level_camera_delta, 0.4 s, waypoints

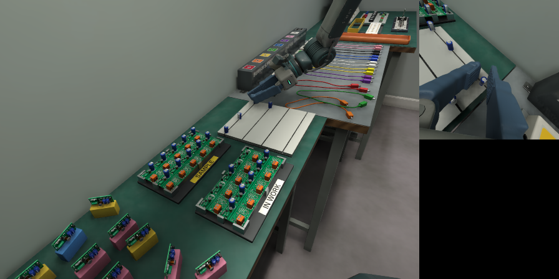R 119 390 778, -85 53 -1, -2 -1 100, 18. Base. Camera 424, -5 59 81, 100 9 0

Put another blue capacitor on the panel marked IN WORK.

R500502498500500500500 B500500500
